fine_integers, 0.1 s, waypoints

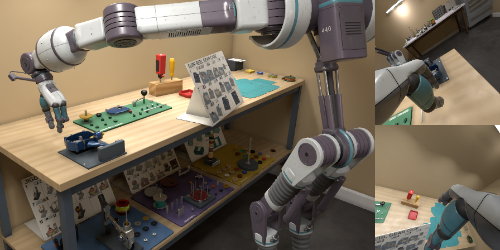R 597 68 567, 0 0 -100, 100 0 0, 119, tips 21 -14 152, 30 130 154, 6 130 155. L 397 883 75, 0 0 -100, 88 47 0, 15, tips 21 -33 153, 23 -83 156, 9 -54 93. Base. Camera -923 989 584, 83 -42 -37, -44 -90 3
59711,6753,56688,22226,22189,25,11900,2132,-1359,15191,2994,12958,15361,575,13025,15452,39729,88301,7483,-16196,-26897,51,1529,2144,-3310,15304,2312,-8324,15554,857,-5434,9265,0,0,0

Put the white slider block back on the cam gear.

59718,6757,56669,22214,22209,13,11900,2124,-1353,15192,2996,12954,15362,572,13022,15453,40027,87703,6788,-16186,-26904,57,1558,2111,-3327,15322,2308,-8390,15564,856,-5431,9224,-36,34,6
